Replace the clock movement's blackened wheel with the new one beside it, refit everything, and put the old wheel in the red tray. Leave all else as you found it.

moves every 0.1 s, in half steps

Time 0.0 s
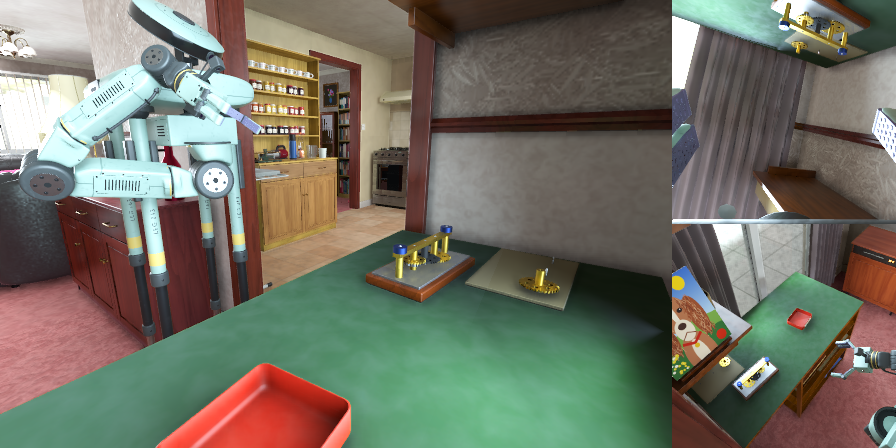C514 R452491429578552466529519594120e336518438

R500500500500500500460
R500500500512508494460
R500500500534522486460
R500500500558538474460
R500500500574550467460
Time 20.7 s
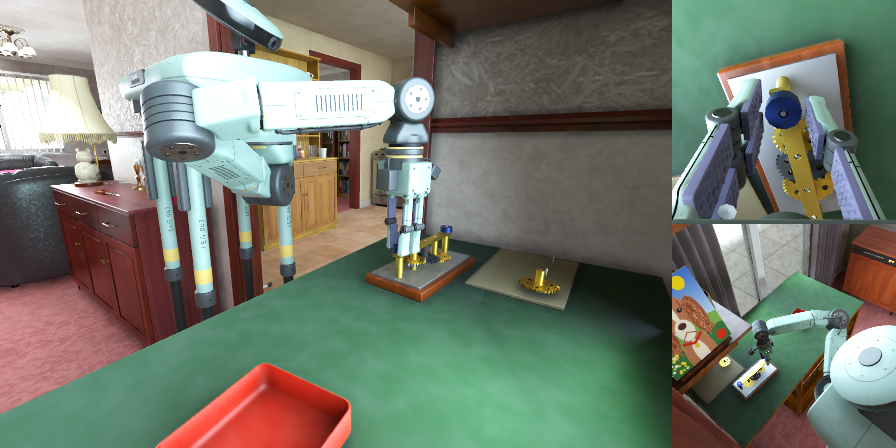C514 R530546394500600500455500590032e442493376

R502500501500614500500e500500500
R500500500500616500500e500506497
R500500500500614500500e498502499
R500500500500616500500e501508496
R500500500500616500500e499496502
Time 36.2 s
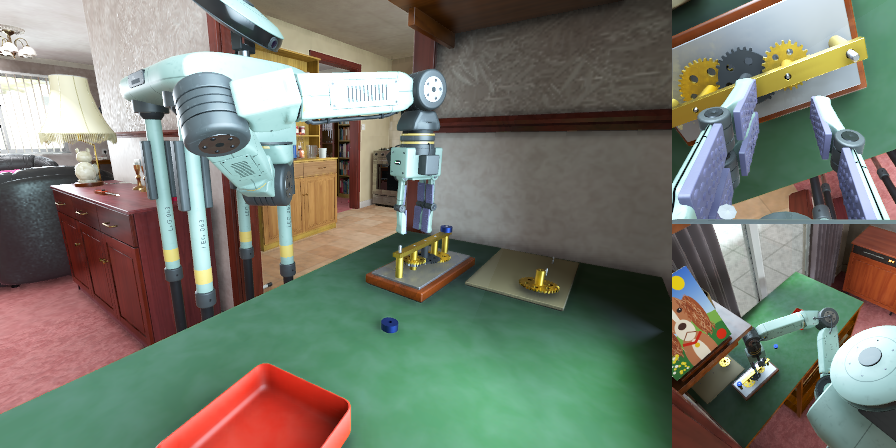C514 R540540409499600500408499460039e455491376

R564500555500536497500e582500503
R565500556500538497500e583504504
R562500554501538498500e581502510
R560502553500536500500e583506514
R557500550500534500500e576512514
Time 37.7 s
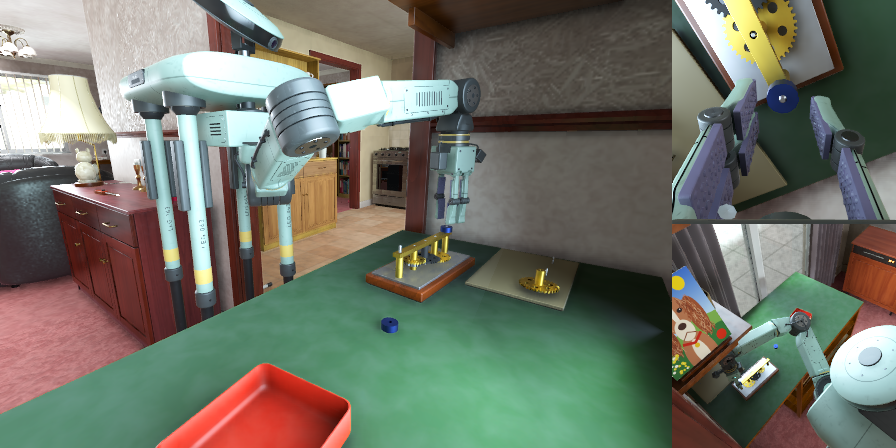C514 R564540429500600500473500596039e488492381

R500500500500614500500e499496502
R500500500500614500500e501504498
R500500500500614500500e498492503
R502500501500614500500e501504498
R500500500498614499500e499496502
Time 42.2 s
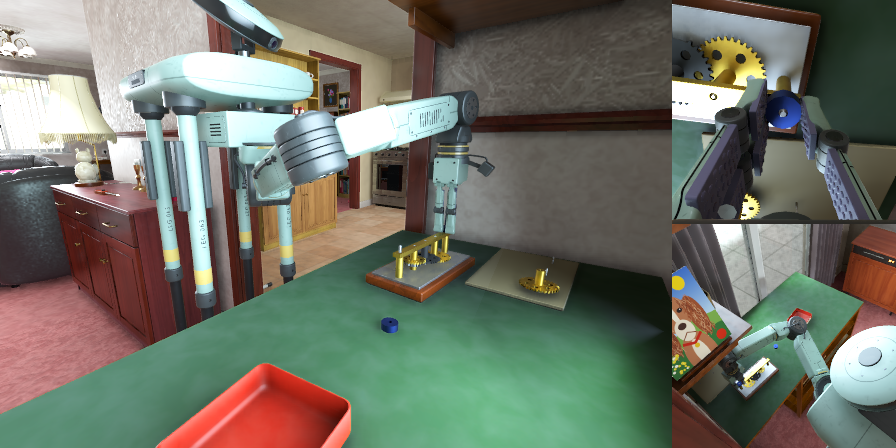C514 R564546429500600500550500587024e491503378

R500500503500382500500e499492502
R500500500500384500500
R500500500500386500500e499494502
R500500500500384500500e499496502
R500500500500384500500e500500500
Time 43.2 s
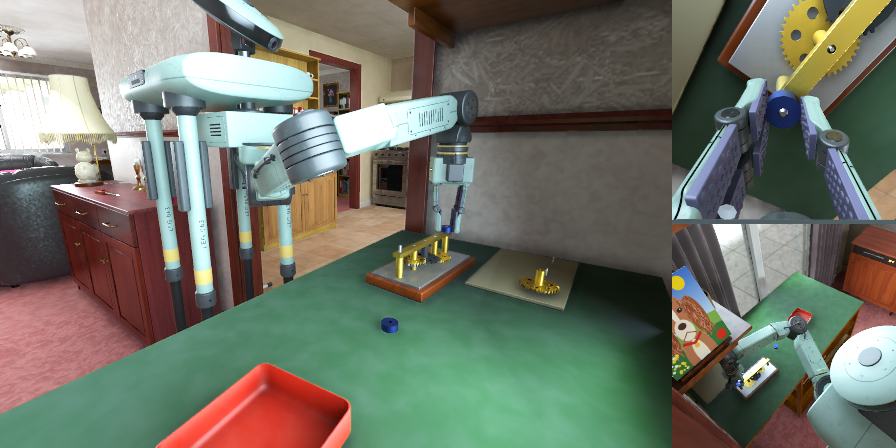C514 R563546429500600500400500501024e491502378

R501500498500386500500e502498501
R501500498500384500500e503504500
R501500498500386500500e499494502
R503500500500386500500e502498501
R503500500500384500500e504504501
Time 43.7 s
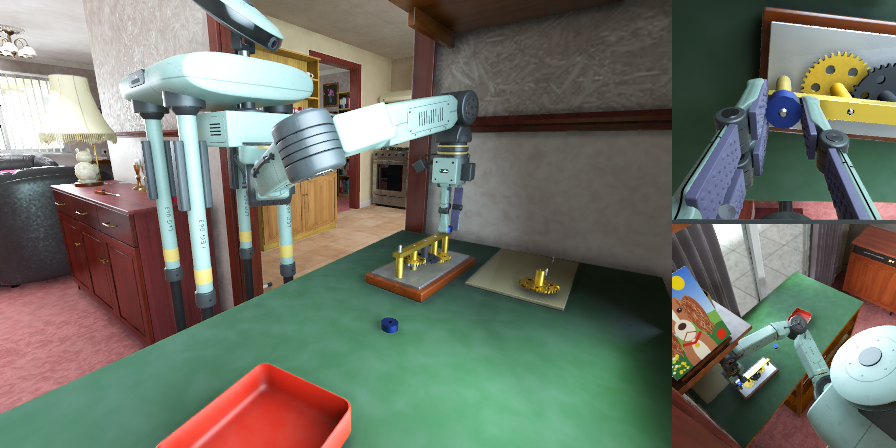C514 R563546428500600500447500415024e490502378

R503500500500384500500e502498501
R503500500500392500510
R503500500500430500508
hold
R500498500
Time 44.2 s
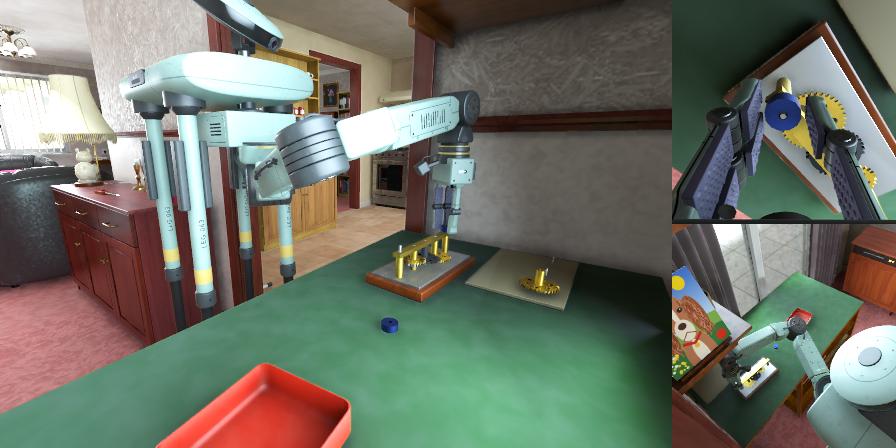C514 R564546428500600500517500401032e492504378

hold
hold
hold
R500500500500546500500
R498500499500592500500
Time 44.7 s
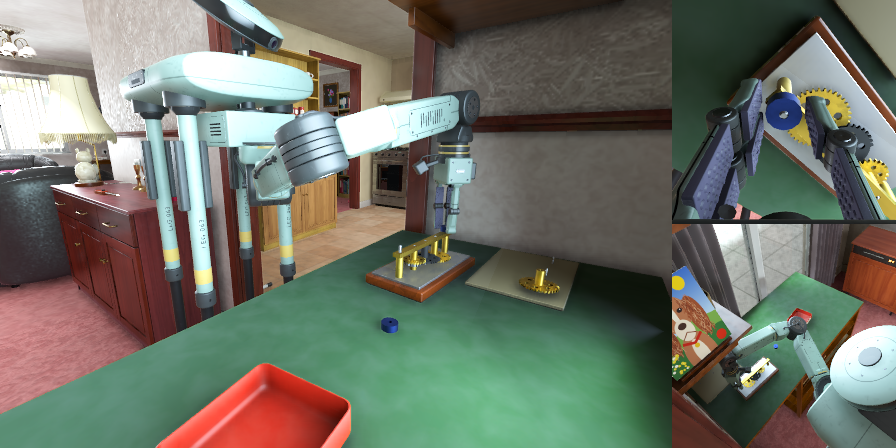C514 R564546428500600500495500400032e491503378

R498500499500616500500
R499500502500616500500e484454510
R500500500500614500500
R500500500500616500500e492476507
R500500500500618500500e496492502
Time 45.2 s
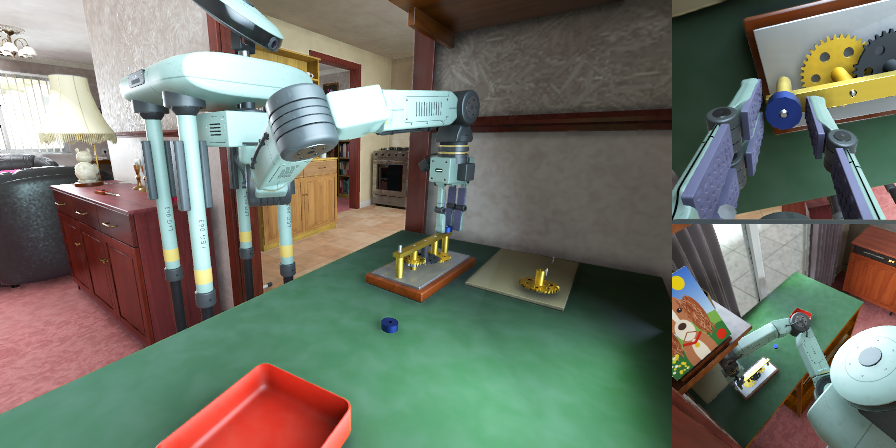C514 R564546428500600500412500453032e488494380

R499500502500616500500e500502500
R499500502500616500500e500500500
R499500502500618500500e501504498
R502500501500618500500e500498500
R502500501500618500500e501504498
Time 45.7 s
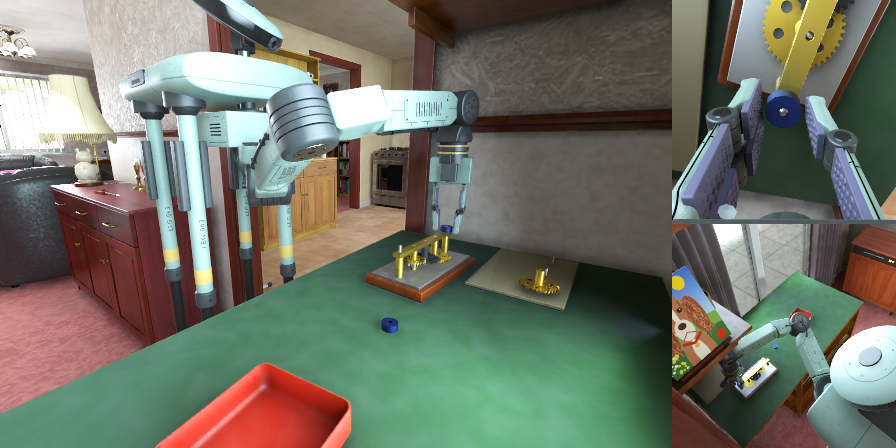C514 R564546429500600500415500552032e488494380

R500500500500618500500e500500500
R500500500500616500500e501506498
R500500500500618500500e500500500
R502500501500618500500e499494502
R500500500500618500500e500498500
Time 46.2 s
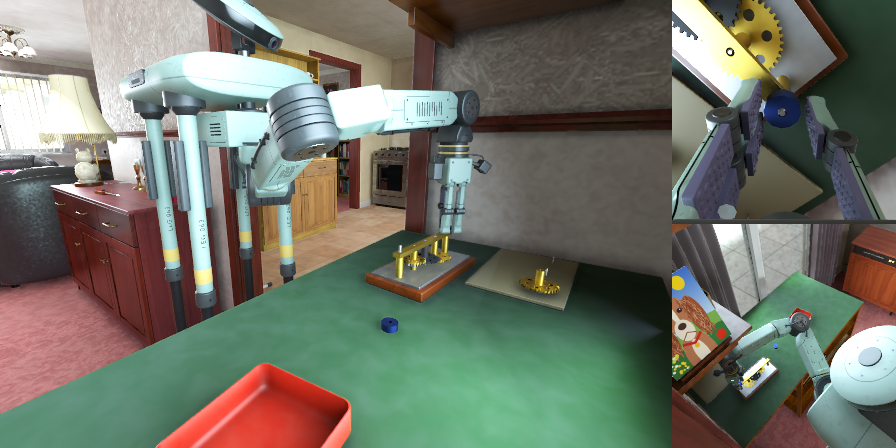C514 R564546429500600500502500600032e488493380

R500500500500616500500e500500500
R501500498500614500500e503504500
R501500498500616500500e502500501
R502500501500616500500e503504500
R500500500500618500500e498490503
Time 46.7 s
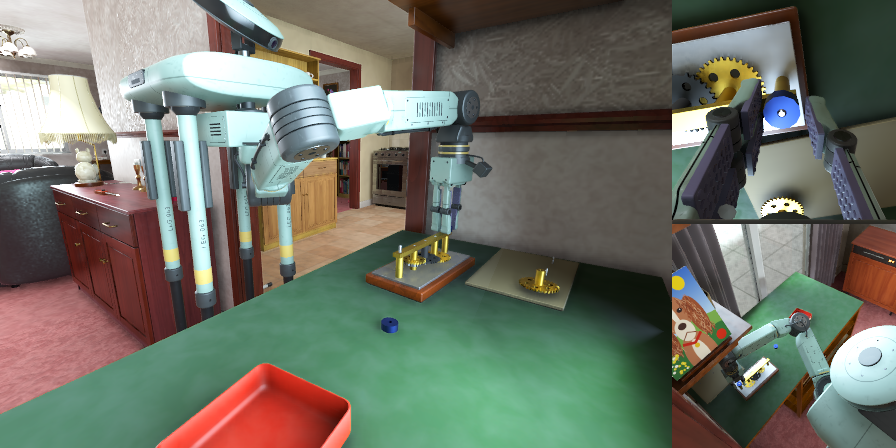C514 R564546429500600500587500550032e488494380

R500500500500616500500e502500501
R500500497500618500500e498492503
R501500498500616500500e502500501
R501498498499610502500e500498500
R500500500500570500500
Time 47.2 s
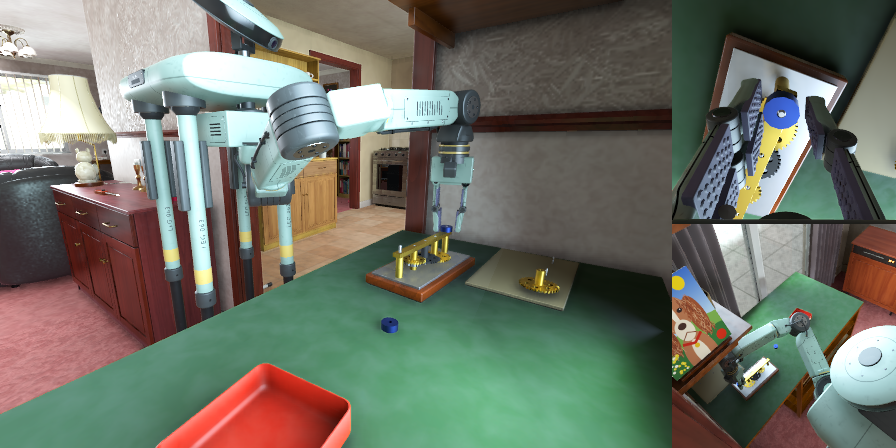C514 R564546429500600500589500454032e488493381

R500502500500526500500
hold
R500500500500500500485
hold
hold
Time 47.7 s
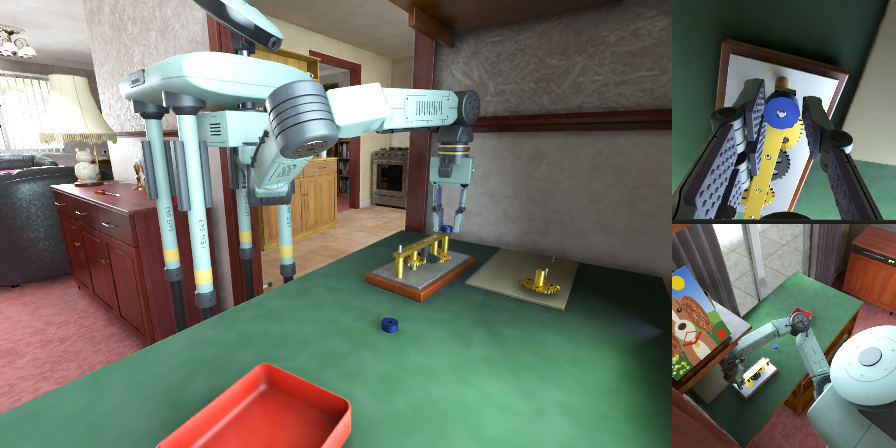C514 R564546428500600500586500450025e488492381

hold
hold
hold
hold
R500500500500500500490
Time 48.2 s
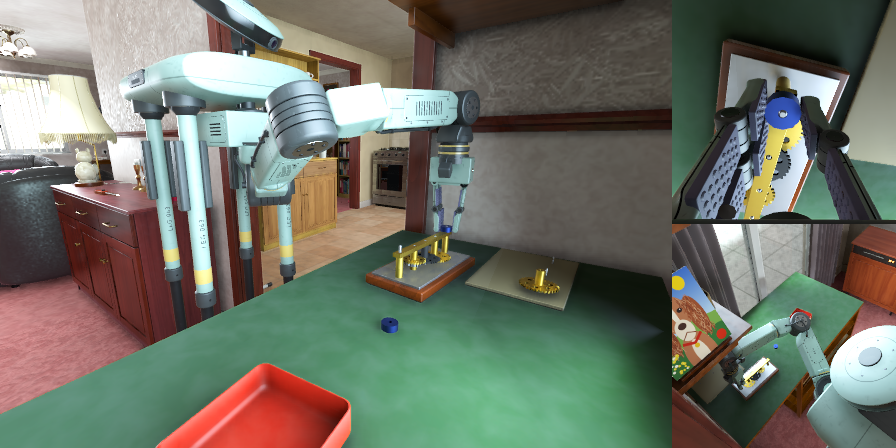C514 R564546429500600500586500450024e488493381

R500500500500492500500
R502500501500454500500
R502500501500412500500
R502500501500388500500e516542490
R502500501500384500500
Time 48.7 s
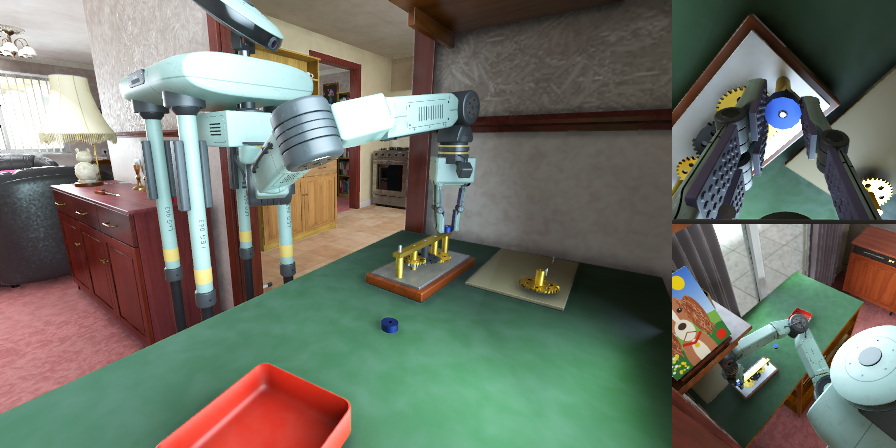C514 R564546429500600500600500509024e489498379

R502500501500384500500
R502500501500382500500e504512498
R502500501500384500500
R502500501500384500500e504512498
R500500500500380500500e500500500
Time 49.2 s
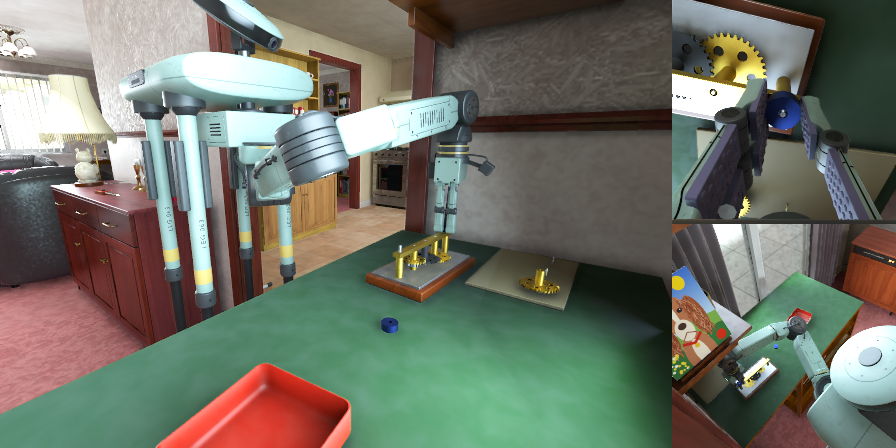C514 R564546429500600500543500590024e491503378

R500500500500382500500
R502500501500382500500e497494500
R502500501500382500500e499494502
R502500501500384500500e497494500
R500500500500382500500e497496500
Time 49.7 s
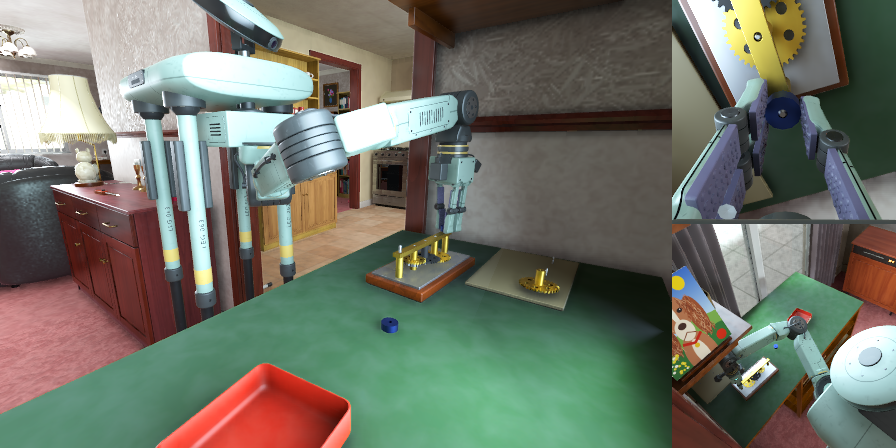C514 R563546429500600500443500582024e491502378

R500500500500382500500e500502500
R502500501500386500500e500500500
R503500500502382501500e503504500
R503500500502384501500e497492500
R503500500500382500500
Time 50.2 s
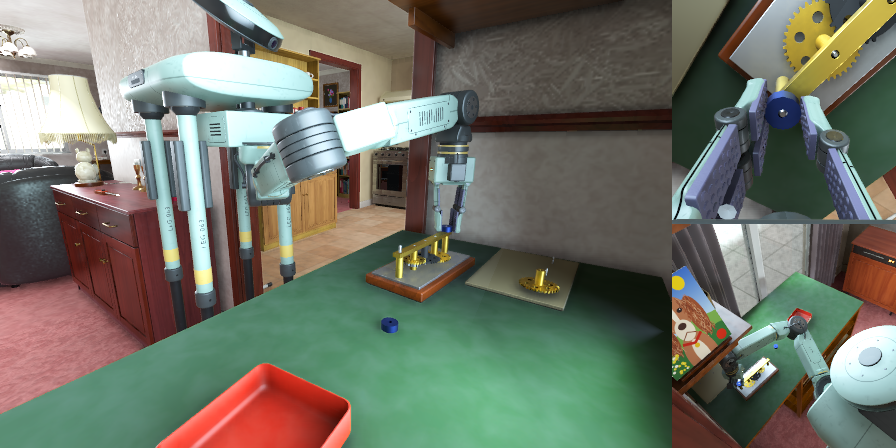C514 R563546428500600500400500494024e491502378

R502498501500384500500e501506498
R502498501500382500500e502500501
R502500501500386500500e500500500
R503500500500382500500e499494502
R503498500500382500500e502500501
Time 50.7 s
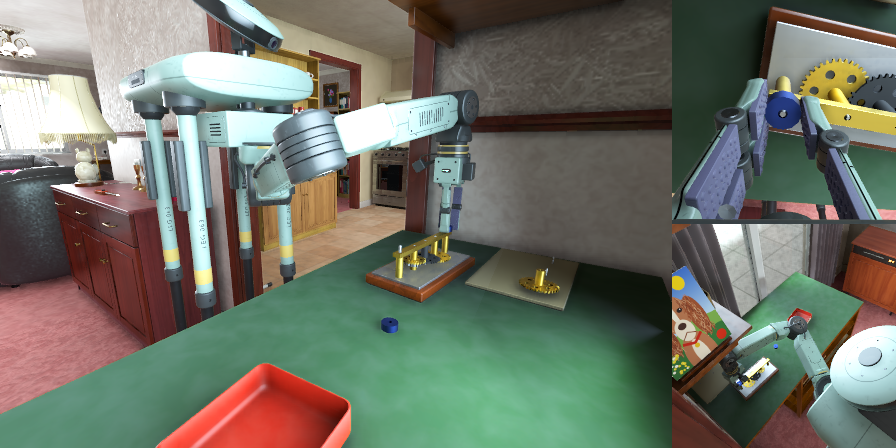C514 R564546428500600500455500410024e491502378

R502498501500384500500e501506498
R502498501500392500510e502496501
R502498501500430500508
hold
hold
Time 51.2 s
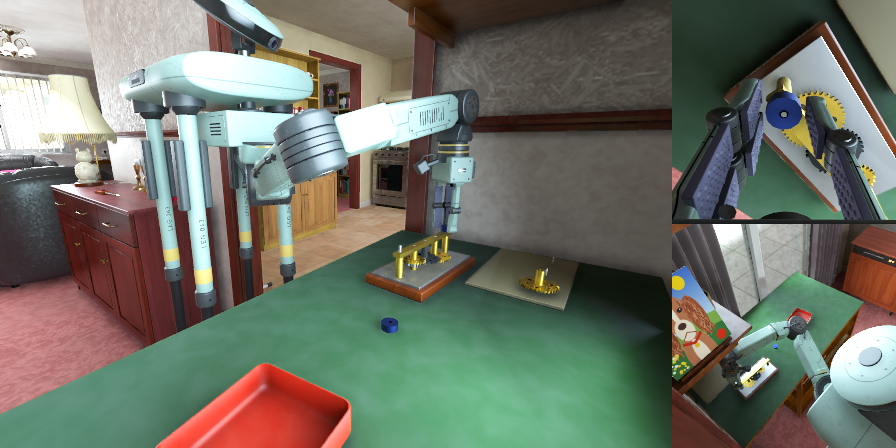C514 R564545429500600500516500401032e491502378

hold
hold
R500500500500546500500
R498500499500592500500e487464507
R498500499500612500500
R500500500500614500500
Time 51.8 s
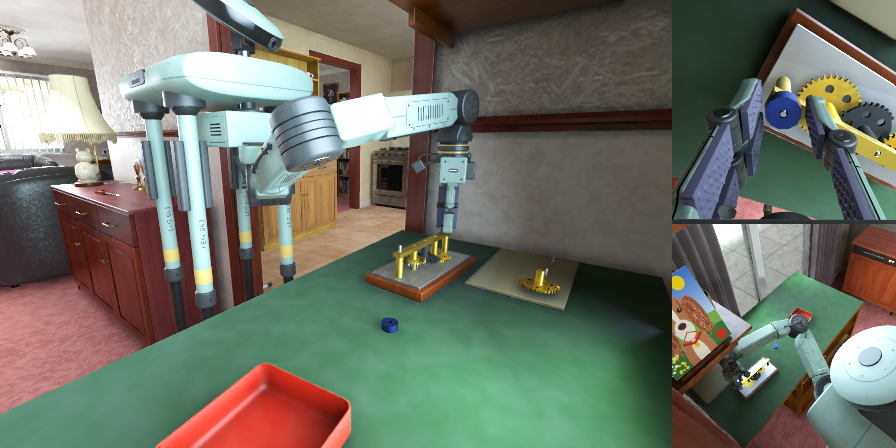C514 R564545428500600500466500406032e489497379

R500500500500616500500e492476507
R500500500500618500500e496490502
R499500502501614498500e500506497
R499500502501616498500e498502499
R499500502500618500500e498492503
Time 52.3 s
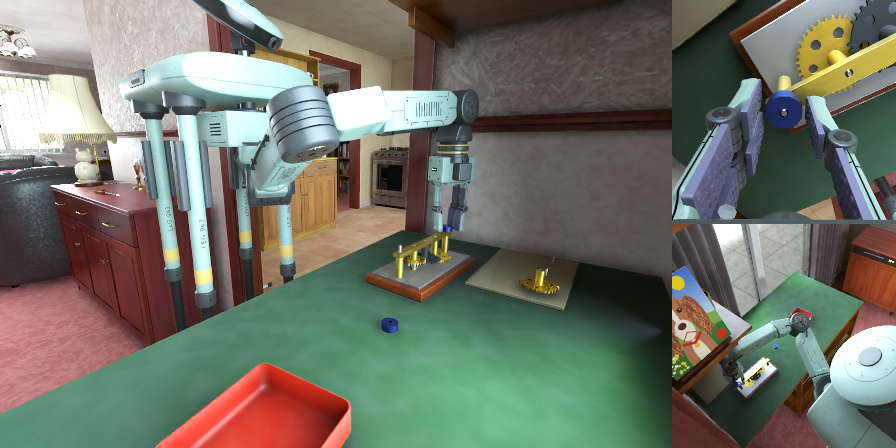C514 R564545429500600500402500481032e488494380

R500500500500616500500e500496503
R502500501500614500500e500498500
R500500500500614500500e502508497
R500500500500616500500e500500500
R502500501500614500500e501504498
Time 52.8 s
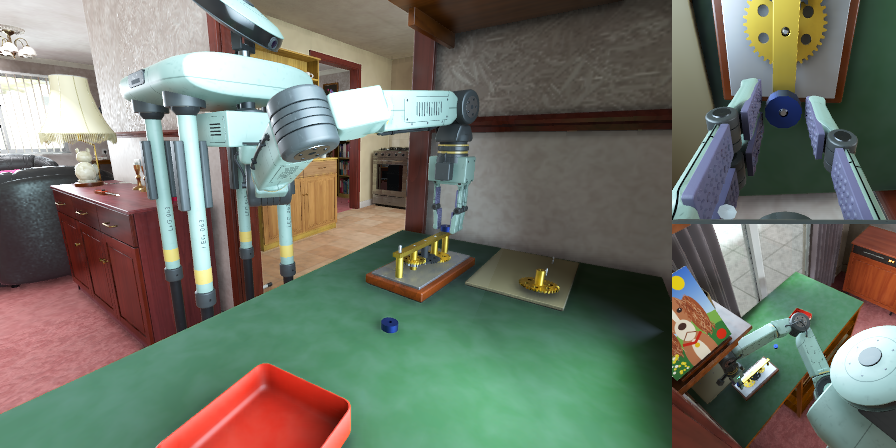C514 R564545429500600500434500575032e488494380

R502500501500614500500e500498500
R502500501500616500500e501504498
R500500500500616500500e496492502
R500500500500616500500e500502500
R500500500500614500500e499496502
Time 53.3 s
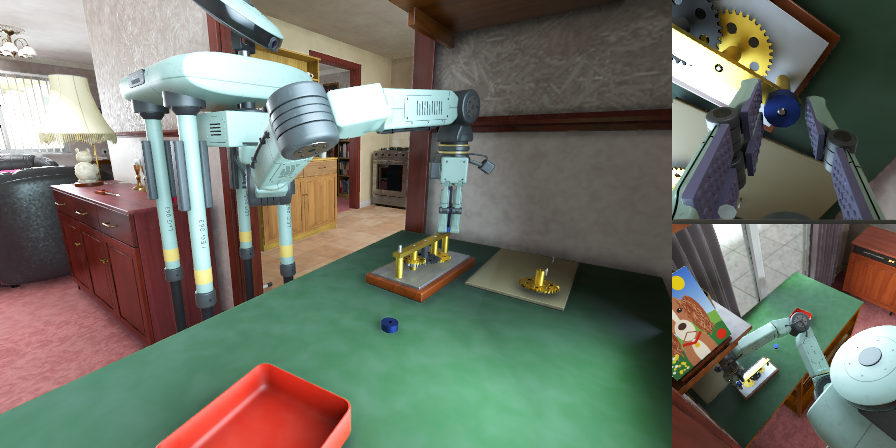C514 R564545429500600500530500595032e488493381

R501500498500614500500e501506498
R501500498498616499500e499496502
R500500500500618500500e502508497
R500500500500616500500e500498500
R501500498500616500500e500500500
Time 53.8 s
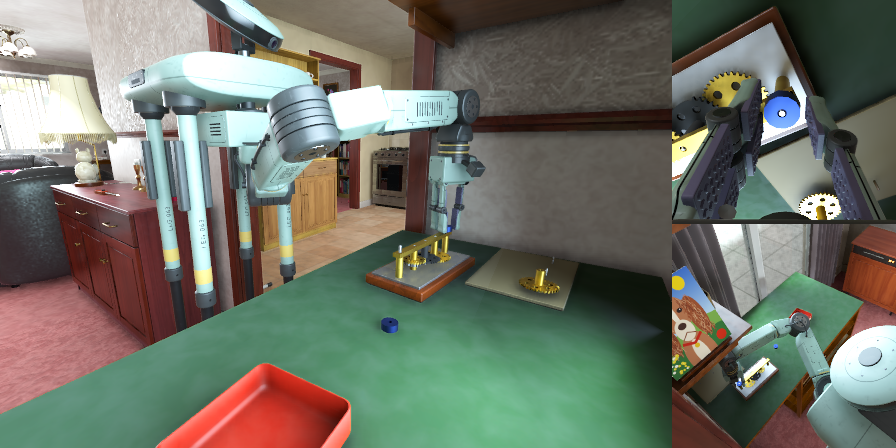C514 R564545429500600500597500524032e488494380

R501500498500616500500e499496502
R500500500500610500500
R498500499500570500500
R498500499500528500500
R500500500
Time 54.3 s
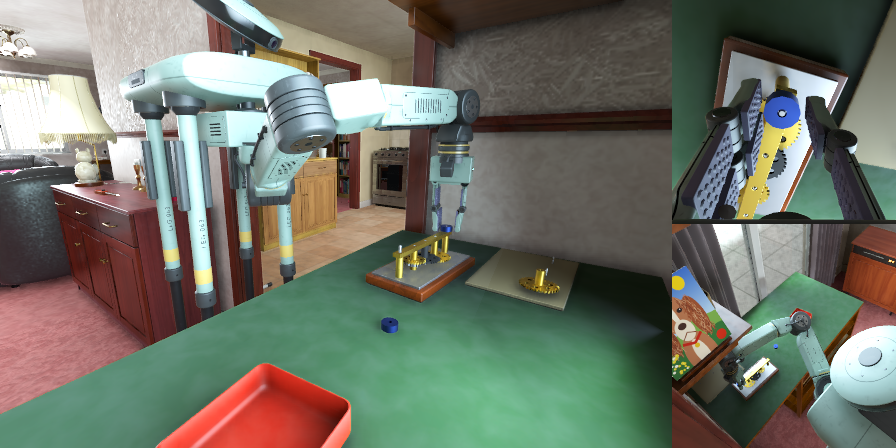C514 R564545428500600500589500453032e487491381

R500500500500500500485
hold
R500500500
hold
hold
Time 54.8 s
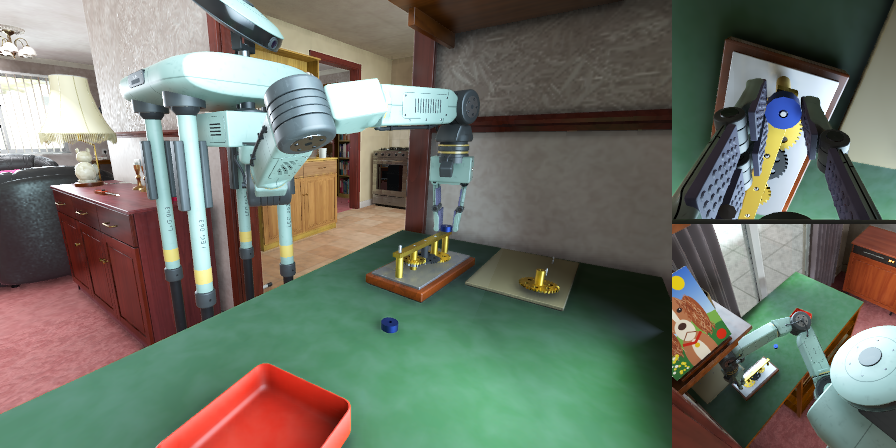C514 R564545429500600500588500453024e487491381

hold
hold
R501500498500500500490
R501500498500492500500
R503500500500454500500
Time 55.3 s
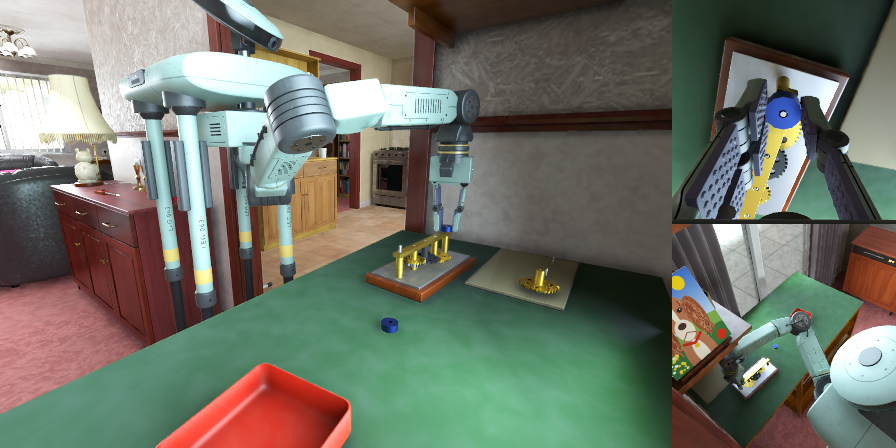C514 R564545429500600500589500455024e487491381

R503500500500412500500e514538488
R503500500500390500500
R503500500500386500500
R503500500500384500500
R503500500500382500500
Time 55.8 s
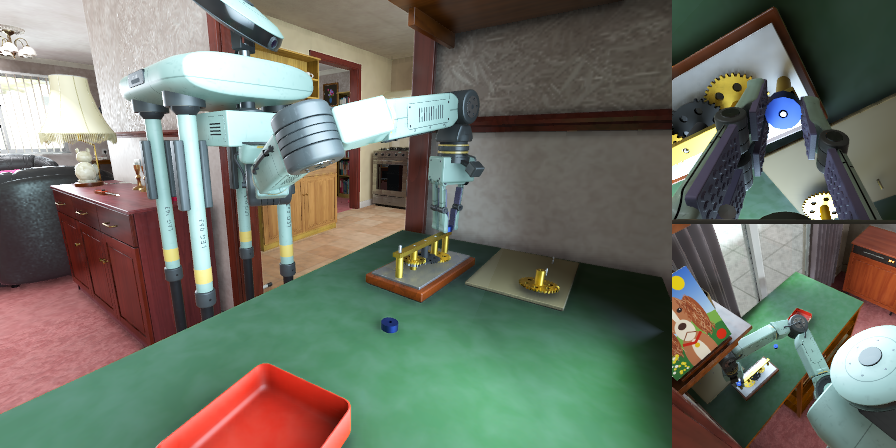C514 R564545429500600500591500541024e490500379

R502500501500380500500e505518497
R502500501500384500500e503508500
R502500501500384500500e500500500
R502500501500384500500e500498500
R502500501500380500500e498500499
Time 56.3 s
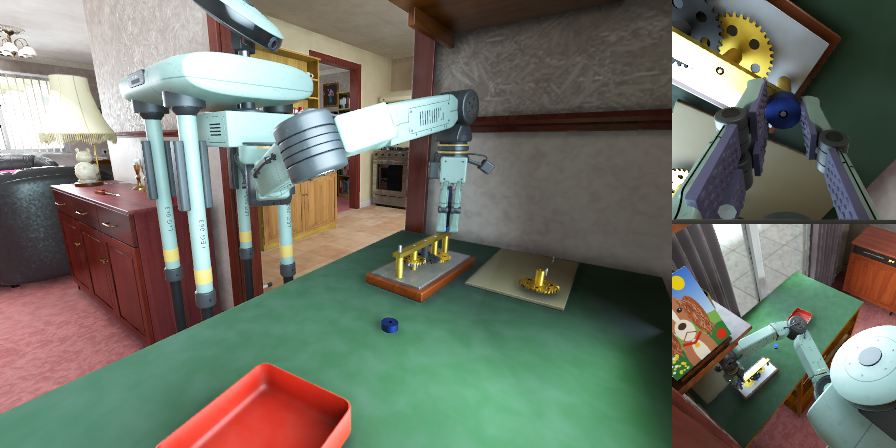C514 R564545429500600500512500599024e491502378

R502500501500380500500e499496502
R502500501500384500500
R502500501500382500500e499494502
R502500501500384500500
R502500501500380500500e497494500
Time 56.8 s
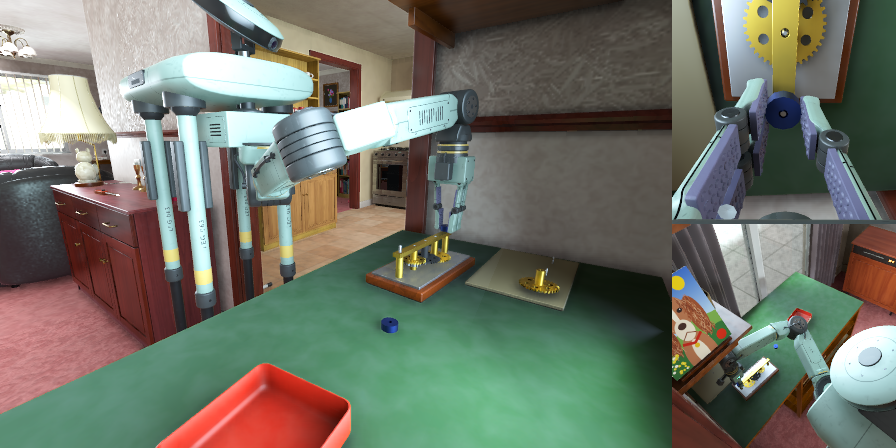C514 R563545428500600500420500560024e491502378

R502500501500384500500e500498500
R502500501502386501500
R502500501502386501500e500498500
R502500501500384500500
R502500501500382500500e499494502
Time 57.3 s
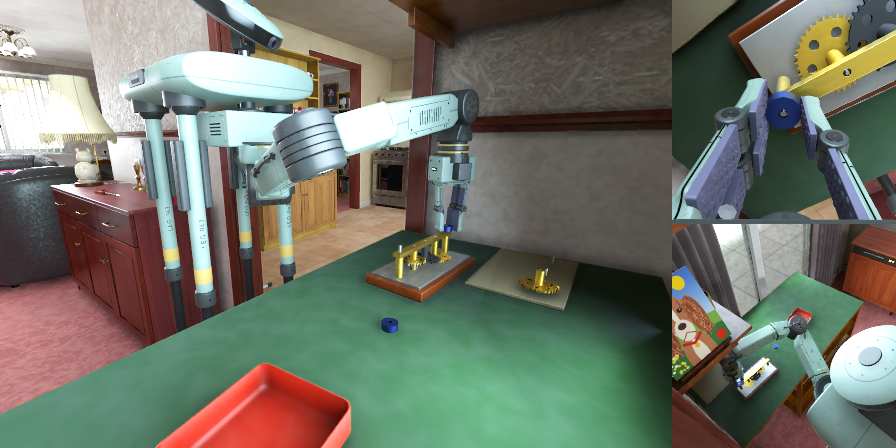C514 R564545428500600500407500463024e491502378

R500500500500382500500e499496502
R500500500500384500500e502500501
R500500500500386500500e499494502
R502500501500382500500
R502500501500392500510
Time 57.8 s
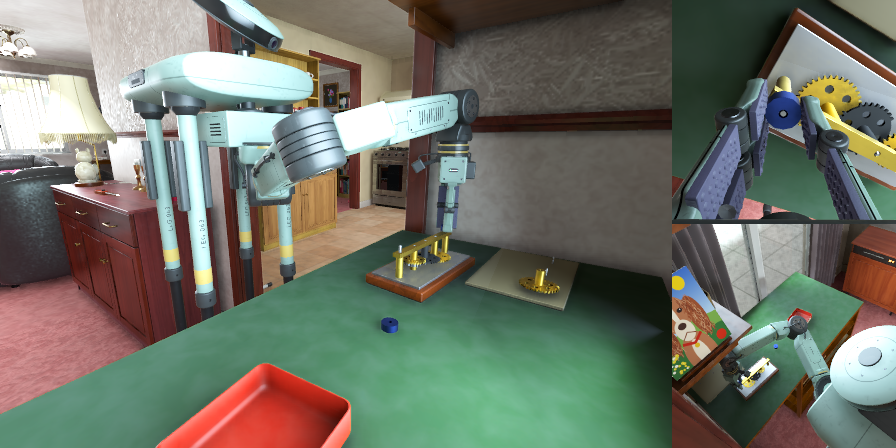C514 R564545428500600500486500401024e491502378

R500500500500432500508
R500500500500474500500
hold
hold
R500500500499500502500
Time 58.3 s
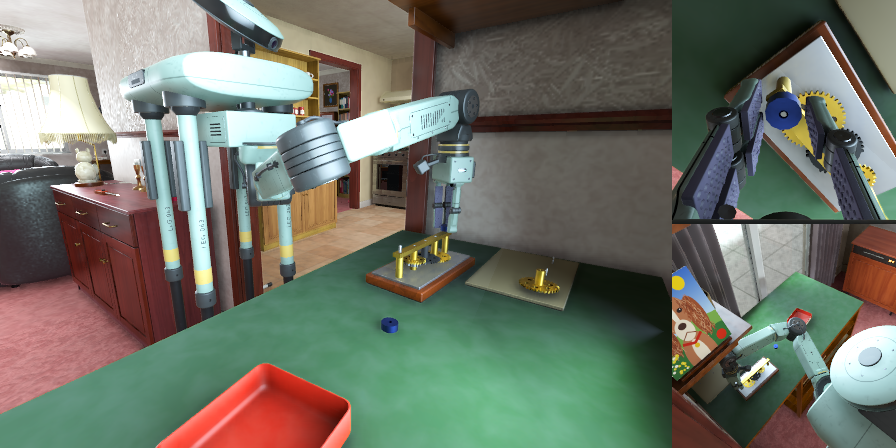C514 R564545428500600500516500401032e492505378

hold
R500500500500500500500
hold
R498500499500508500500
R500500500500542500500
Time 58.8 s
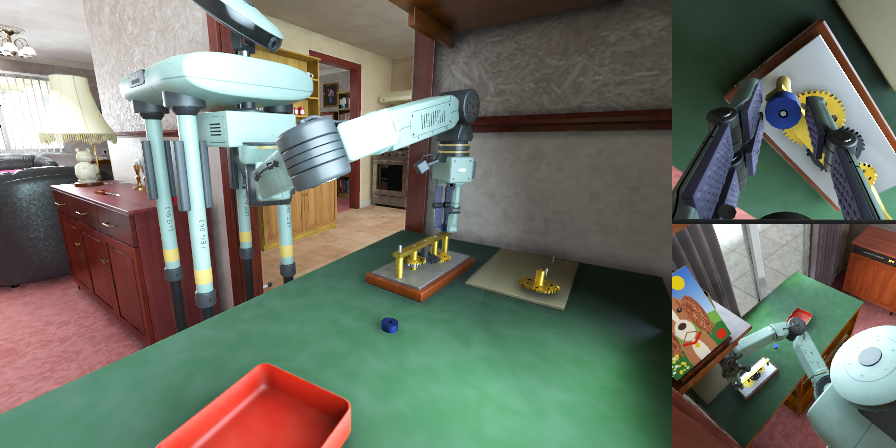C514 R564545428500600500511500401032e492505378

R500500500500582500500
R500500500500604500500
R500498500500610500500e484458508
R500500500500610500500
R500500500500608500500
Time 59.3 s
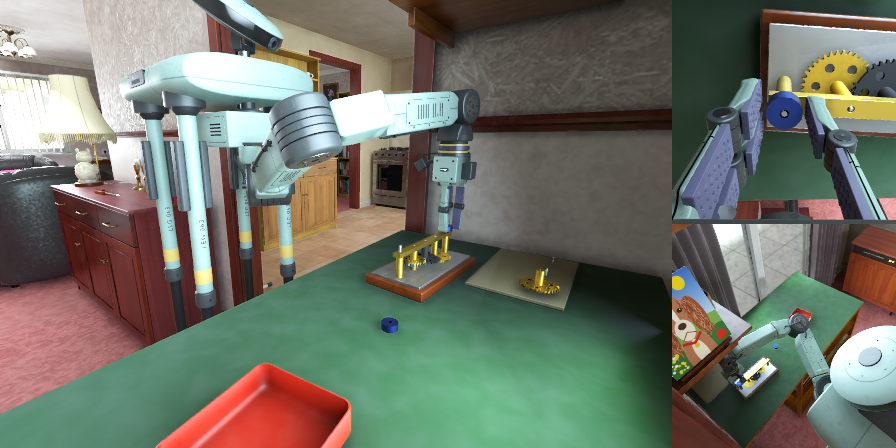C514 R564545428499600500428499431032e489497380

R499500502500608500500e492480504
R499498502500608500500e494492501
R500500500500610500500e496492502
R500500500500610500500e498502499
R500500500498610499500
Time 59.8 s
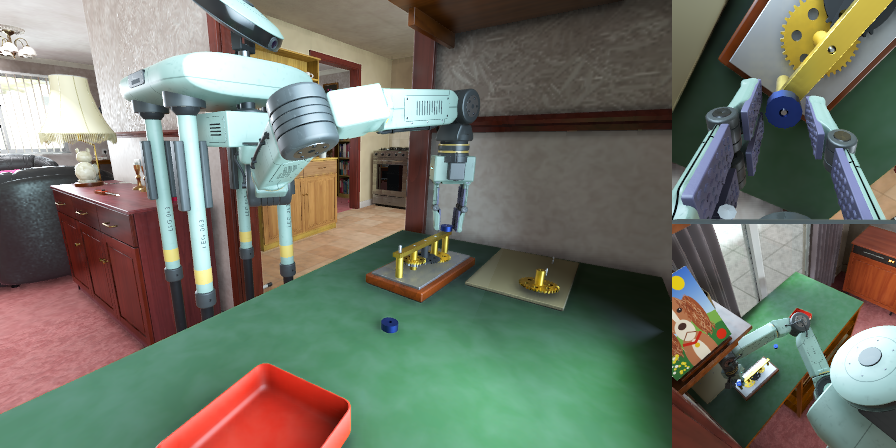C514 R564545429500600500402500520032e488493381

R500500503498610499500e501504498
R500500500500608500500e500500500
R502500501501610498500e504514495
R501500498500610500500e500500500
R500500503500606500500e503502500
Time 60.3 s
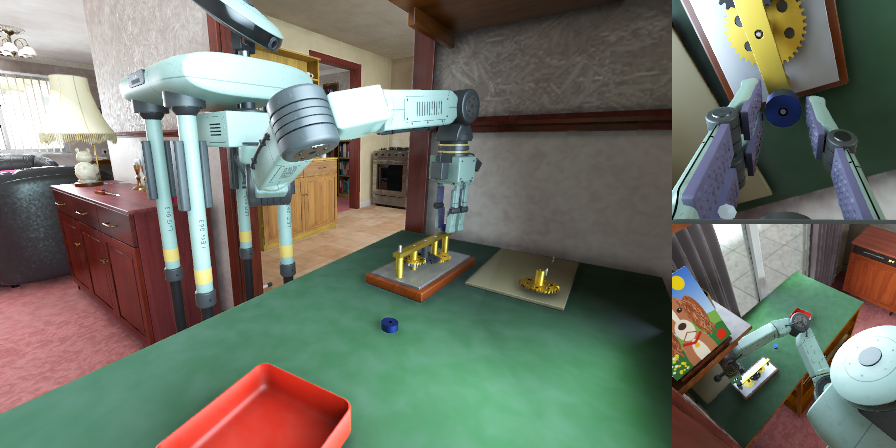C514 R564545429500600500461500592032e488494380

R500500500500608500500e500500500
R500500500500608500500e499494502
R501500498500610500500e500500500
R500500500500610500500e500500500
R500502500500608500500e501508498
